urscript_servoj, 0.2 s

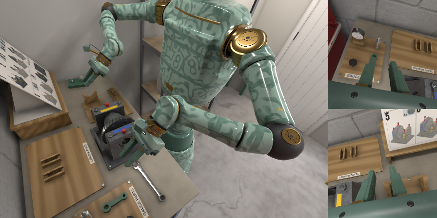R joints 81 53 -104 125 45 -81 -66, 490 -213 1051, 73 1 -68, 2 -100 0, 27. L joints 53 58 -69 123 47 -82 -87, 502 252 1052, 72 0 -70, 0 -100 0, 27. Torso joints 444. Base. Camera 588 489 1501, -48 -55 -68, -81 57 11
servoj([1.4193, 0.9328, -1.8144, 2.1886, 0.7767, -1.4203, -1.1558]) # right
rq_move(192) # right
servoj([0.9263, 1.0104, -1.2014, 2.1436, 0.8245, -1.4356, -1.5182]) # left
rq_move(192) # left
set_torso([0.444])
set_base([0.000, 0.000, 0.0000])

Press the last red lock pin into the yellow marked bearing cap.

servoj([1.4442, 1.0025, -1.8154, 2.1427, 0.7831, -1.3028, -1.2709]) # right
set_base([0.000, 0.000, -0.0001])
